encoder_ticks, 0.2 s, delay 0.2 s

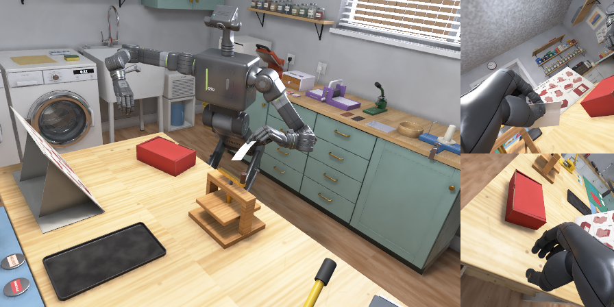R joints 102 85 -93 116 113 -59 -35, 398 -310 933, 2 3 -100, 50 87 4, 27, tips 15 26 124, 21 68 125, 4 68 125, -13 69 122, -27 71 110. L joints -2 43 27 105 130 -64 -70, 420 320 955, 50 -68 -53, -29 45 -85, 0, tips 16 -44 123, 18 -54 125, 6 -45 63, -10 -43 56, -22 -42 51. Torso joints 232. Base. Camera 1563 728 1522, -82 -35 -46, -44 89 10
3205,3020,989,3367,3331,1380,1649,27,15,26,124,21,68,125,4,68,125,-13,69,122,-27,71,110,2026,2534,2352,3242,3527,1321,1251,0,16,-44,123,18,-54,125,6,-45,63,-10,-43,56,-22,-42,51,232,0,0,2048

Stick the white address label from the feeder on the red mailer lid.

3205,3018,989,3368,3328,1380,1653,27,15,26,124,21,68,125,4,67,125,-13,70,122,-27,71,110,2026,2534,2352,3240,3528,1319,1250,0,19,-53,120,19,-41,120,6,-45,63,-10,-43,55,-22,-42,51,232,-25,-80,2060
